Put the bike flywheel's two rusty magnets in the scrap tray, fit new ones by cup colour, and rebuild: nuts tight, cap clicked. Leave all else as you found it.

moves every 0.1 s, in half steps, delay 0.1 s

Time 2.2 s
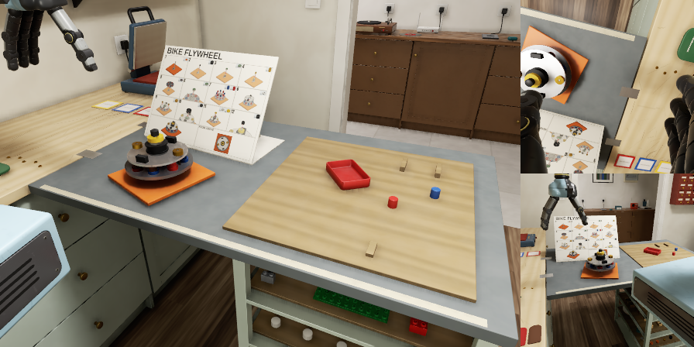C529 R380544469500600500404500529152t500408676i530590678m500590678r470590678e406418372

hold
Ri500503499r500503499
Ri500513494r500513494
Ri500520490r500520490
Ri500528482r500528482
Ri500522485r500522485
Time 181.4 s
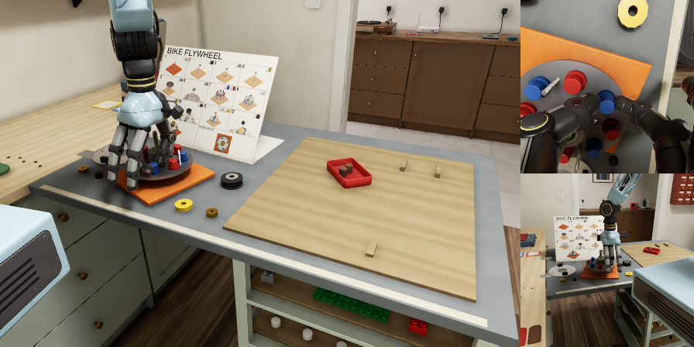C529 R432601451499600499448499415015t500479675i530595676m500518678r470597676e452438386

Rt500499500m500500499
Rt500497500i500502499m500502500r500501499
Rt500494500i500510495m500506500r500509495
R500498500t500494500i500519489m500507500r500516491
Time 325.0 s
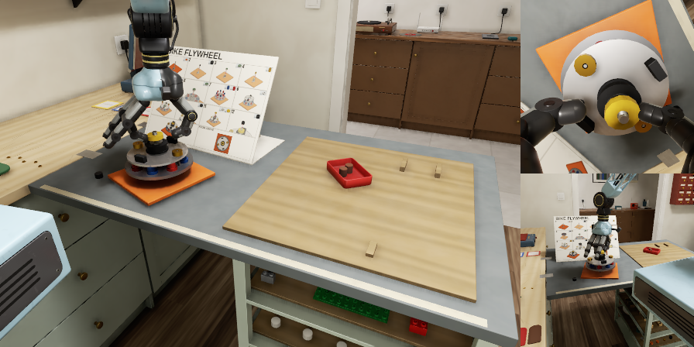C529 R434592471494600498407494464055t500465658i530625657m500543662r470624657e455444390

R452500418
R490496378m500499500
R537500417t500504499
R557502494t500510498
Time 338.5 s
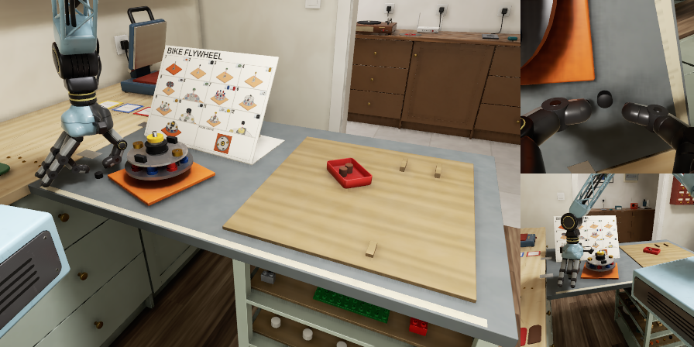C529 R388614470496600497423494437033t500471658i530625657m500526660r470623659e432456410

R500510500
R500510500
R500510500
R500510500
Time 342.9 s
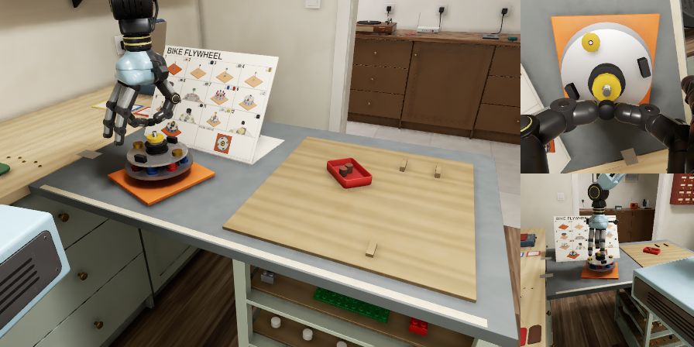C529 R429583468500600500424500435015t500479657i530595677m500518659r470596676e452437384

R503502497
R503506497
R505508496
R505508496
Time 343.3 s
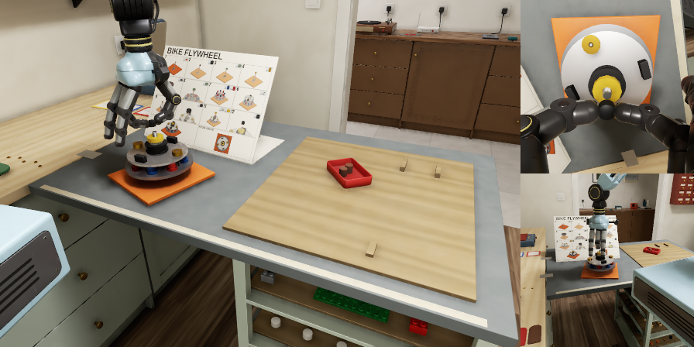C529 R429584468500600500424500435015t500479657i530595677m500518659r470596676e452437384

R505508496
R503508495
R503508495
R505506496
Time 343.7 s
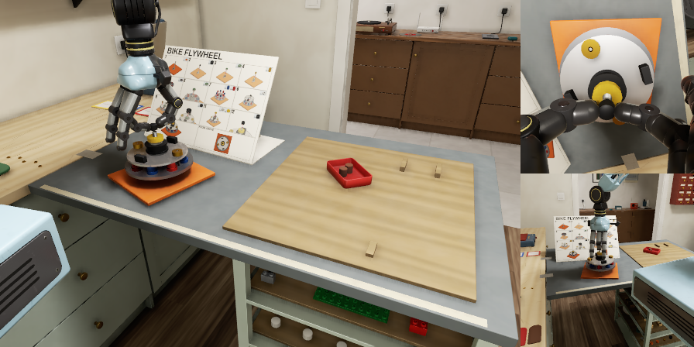C529 R430586467500600500424500435015t500479657i530595677m500518659r470596676e452438385

R502508499
R500508500
R500508500
R500508500
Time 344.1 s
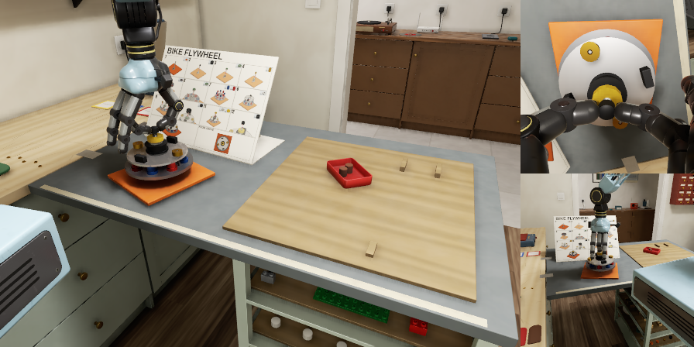C529 R431587467500600500424500435015t500479657i530595677m500518659r470596676e453438385

R500510500
R500510500
hold
R500498500
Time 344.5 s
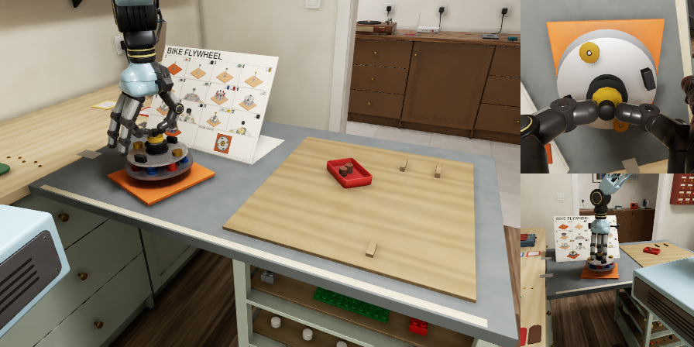C529 R431589466500600500424500435015t500479657i530595677m500518659r470596676e453439386

hold
R500500500
hold
hold
hold
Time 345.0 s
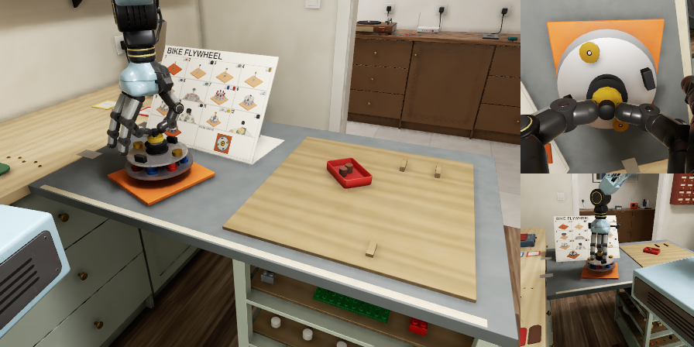C529 R431589466500600500424500435015t500479657i530595677m500518659r470596676e453439386

R500504500t500504498i500500499m500494498r500499500
R500506500t500506497m500492497
R500508500
R500508500
R500510500
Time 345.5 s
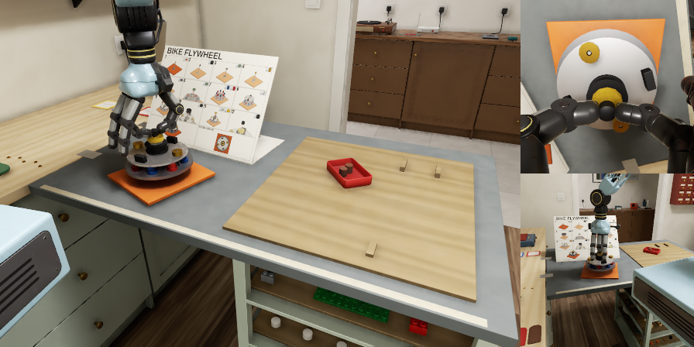C529 R431589467500600500424500435014t500480656i530594676m500518659r470595676e453439386

R500510500t500505499
R500510500i500500501
hold
hold
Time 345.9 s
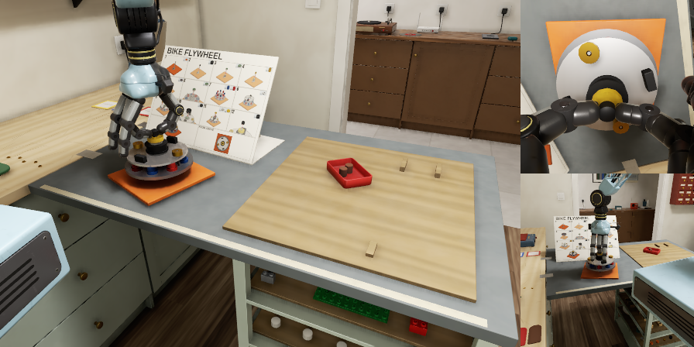C529 R431590467500600500424500435014t500480656i530595676m500518658r470595676e453440387

R500502500t500503499m500494498
R500496500t500501500m500498500
Rt500500499i500500499m500499500
Rt500499500m500500499
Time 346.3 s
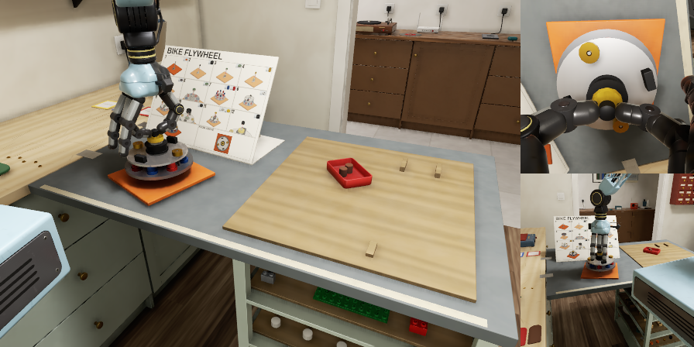C529 R431589467500600500424500435016t500479656i530595677m500518659r470595676e453439386

Rm500500499
Rt500499500m500501500
R500500500500498500500t500497500i500501500m500503500
Rt500492501i500510496m500507500r500510495
Rt500492501i500515492m500508501r500517491
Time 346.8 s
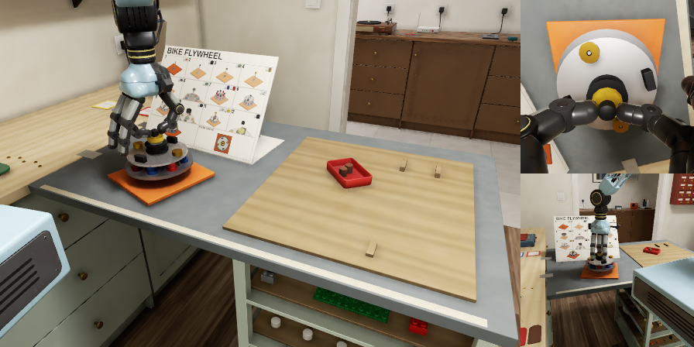C529 R431589467500600500425500434019t500478656i530595676m500520659r470595676e453439386

Rt500495501i500517490m500505501r500517490
R500498500t500499501i500516489m500501501r500516489
R500492500t500498501i500514490m500502501r500514489
R500484500t500494501i500510492m500506501r500511491
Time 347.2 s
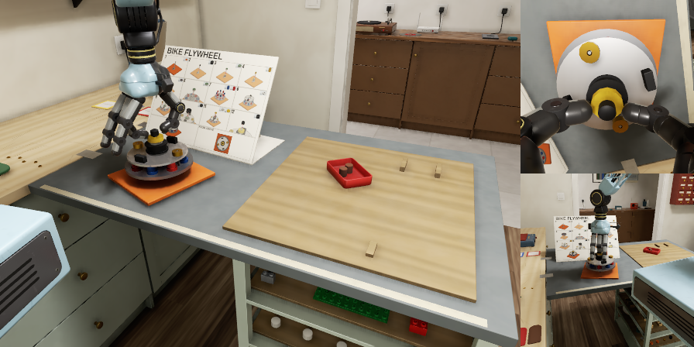C529 R431589467500600500425500434032t500471657i530613666m500527660r470613666e453439386

R500476500t500491502i500507494m500509502r500507494
R500466497t500489507m500511507r500504497
R498444486t500489511i500503498m500512512
R497420471t500489514m500511514
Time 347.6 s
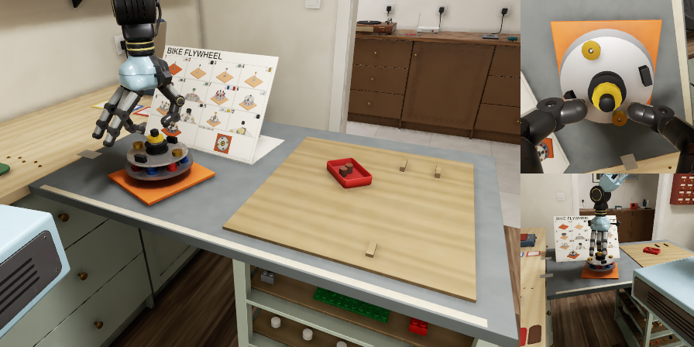C529 R430584466500600500425500434047t500464660i530623658m500534663r470624657e452437383

R491404452
R488402439
R489418444
R494440458
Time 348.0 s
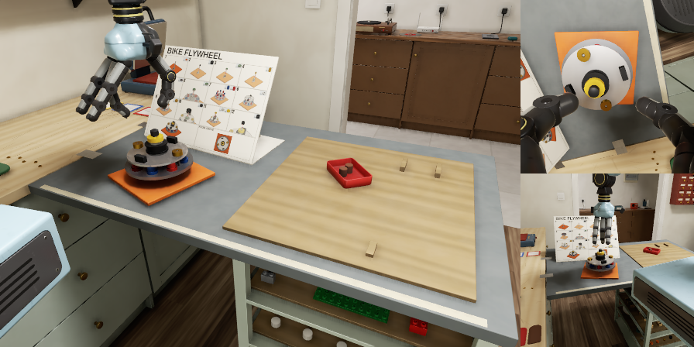C529 R429565457500600501425501434070t500453674i530625657m500546676r470625657e447424368

R496470480
R499492493
Rt500499500
Rt500499500
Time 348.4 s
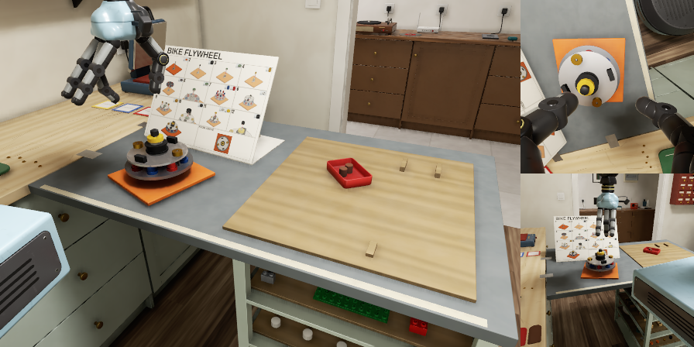C529 R428557452500600500425500434070t500453674i530625657m500546677r470625657e444419359

hold
hold
hold
hold
